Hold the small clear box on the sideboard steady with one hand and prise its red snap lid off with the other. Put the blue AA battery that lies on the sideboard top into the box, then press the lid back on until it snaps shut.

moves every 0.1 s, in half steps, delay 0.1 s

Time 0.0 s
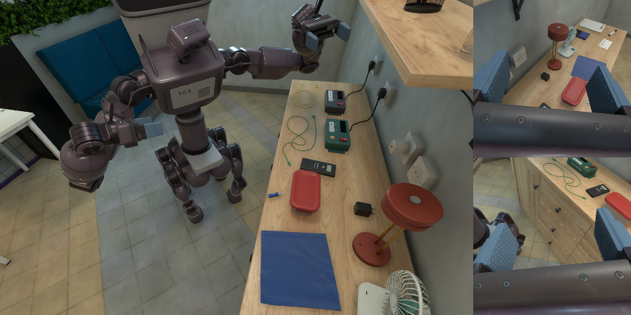C545 R434599390579523557561470427094e348656386 L572558431528512405404513474094e585613532

hold
R501508497 L503510496e501512493
R503526496503500501500e496520496 L504528491503500501500e506536477
R504544494504500503500e493536490 L505548488504500503500e514560464
R504554494504500503500e492548488 L505558488504500503500e513574462
R501552497e496552491 L503554496e512574465
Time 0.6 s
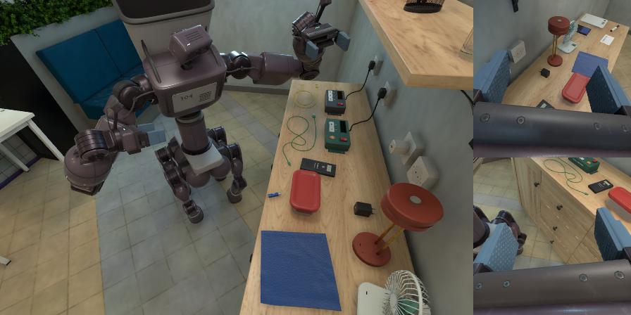C545 R435608388579523557561473426094e346663385 L573568429528515405404512474094e587625526

R499544503e497548490 L499544503e512566470
R498538501e498544487 L497538504e512556474
R498534501e501542484 L499532503e513548473
R499532503499500498500e501542484 L496528504497500499500e513548473
R498526505496500497500e496534479 L495522507496500497500e515542472
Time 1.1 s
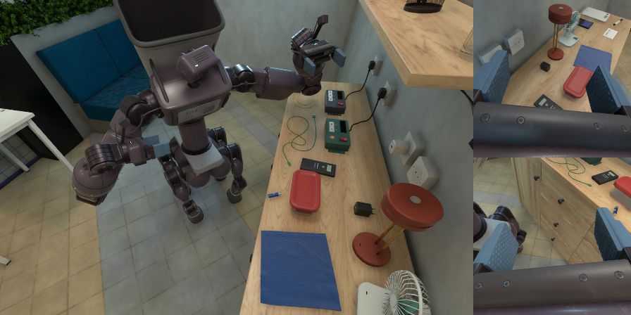C545 R435618389579523557561472426094e346673383 L573578430528515405404513474094e590638519

R496512506e462490481 L496508509496500497500e514526475
Re449462492 L496494509e508508485
R497496504499498498500
hold
R501504497500500500500
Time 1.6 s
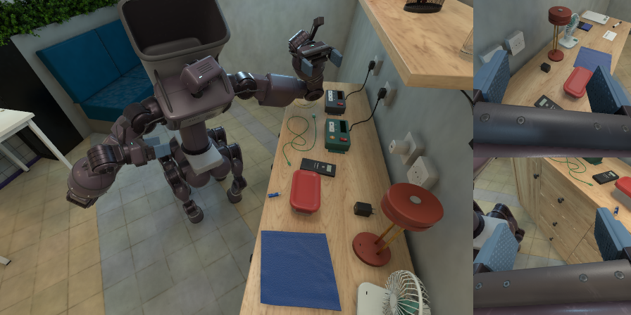C545 R434620390579523557561470427094e340672380 L572579432528512405404513474094e593644515

hold
R509506496500502500494 L499502498
R530514483499504498500 L498506492503500501500
R552524470499506498500 L499512485506500504500
R570530461498508496500 L498514483509500504500
